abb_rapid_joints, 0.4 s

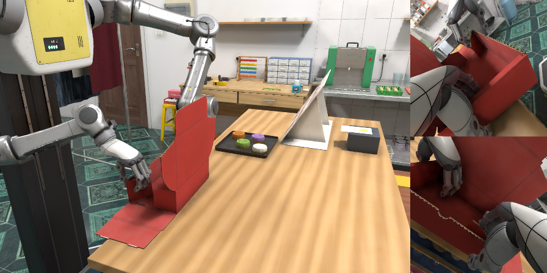R joints -10 12 -49 119 -29 -74 47, 403 -83 901, 7 0 -100, 100 1 7, 39, tips 14 25 134, 25 85 135, 6 76 135, -11 76 131. L joints 67 45 -114 103 60 -10 -9, 509 96 870, 9 0 -100, 7 100 1, 66, tips 12 -10 134, 25 -92 136, 6 -91 135, -12 -92 131. Torso joints 913. Base. Camera 943 -759 1366, -38 85 -35, 91 41 -1
T_ROB_R: MoveAbsJ [-10.1,12.5,-48.9,118.5,-28.8,-74.3,47.4], vmax, fine, tool0;
T_ROB_R: g_MoveTo 39.1;
T_ROB_R: Set_thumb [14.4,25.0,133.7];
T_ROB_R: Set_index [24.8,84.5,135.0];
T_ROB_R: Set_middle [6.1,76.2,135.0];
T_ROB_R: Set_ring [-11.2,76.0,131.5];
T_ROB_L: MoveAbsJ [66.7,44.9,-113.8,103.3,60.0,-9.5,-9.2], vmax, fine, tool0;
T_ROB_L: g_MoveTo 65.9;
T_ROB_L: Set_thumb [11.9,-9.7,134.2];
T_ROB_L: Set_index [24.8,-92.3,135.6];
T_ROB_L: Set_middle [6.3,-91.4,135.4];
T_ROB_L: Set_ring [-11.7,-91.9,131.2];
Set_torso [913.3];
Set_base [0.0,0.0,0.0];

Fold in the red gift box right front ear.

T_ROB_R: MoveAbsJ [-7.1,12.9,-51.1,118.4,-26.4,-78.7,49.4], vmax, fine, tool0;
T_ROB_R: g_MoveTo 0.1;
T_ROB_R: Set_thumb [17.7,56.5,122.4];
T_ROB_R: Set_index [23.5,63.3,130.9];
T_ROB_R: Set_middle [6.1,69.9,131.7];
T_ROB_R: Set_ring [-11.2,77.6,131.5];
T_ROB_L: MoveAbsJ [65.6,44.5,-112.9,102.5,58.6,-11.7,-8.6], vmax, fine, tool0;
T_ROB_L: g_MoveTo 62.9;
T_ROB_L: Set_thumb [12.2,-9.8,134.2];
T_ROB_L: Set_index [23.8,-86.2,135.6];
T_ROB_L: Set_middle [6.3,-92.0,135.4];
T_ROB_L: Set_ring [-11.7,-92.1,131.2];
Set_base [0.0,0.1,0.0];
